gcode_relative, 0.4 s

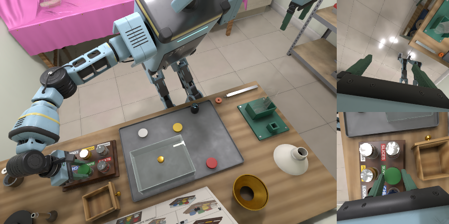R 372 -683 81, 5 33 -94, 99 -13 1, 46. L 395 366 282, 0 0 -100, 0 -100 0, 110. Base. Camera 733 -456 769, -47 24 -85, 55 83 -8

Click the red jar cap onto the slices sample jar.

T1 G91 G1 X0.4 Y0.1 Z0.4 A0.0 B-0.2 C0.0 S56.0
